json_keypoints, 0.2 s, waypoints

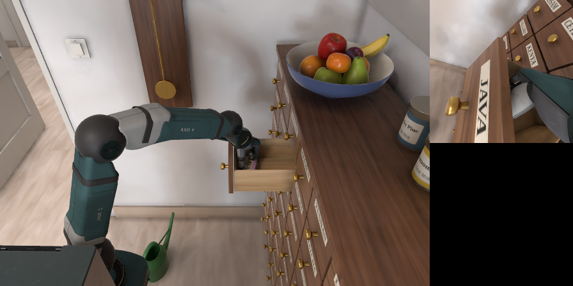R 416 -411 25, -17 -6 -98, 80 -59 -11, 54, tips 15 0 126, 16 94 127, 6 44 72. Camera -342 -355 752, 77 6 -64, 4 -100 -4
{"arm": {"points": [437.4, -404.8, 143.0, 387.1, -389.7, 29.0, 445.8, -433.2, 21.1], "thumb": [15.1, 0.2, 125.8], "index": [15.5, 93.6, 127.0], "middle": [5.9, 43.9, 71.9]}}

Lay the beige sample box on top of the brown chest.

{"arm": {"points": [441.6, -400.9, 141.9, 383.1, -390.0, 30.7, 447.9, -431.0, 19.6], "thumb": [15.1, -1.8, 125.8], "index": [15.5, 94.6, 127.0], "middle": [5.9, 43.9, 74.1]}}
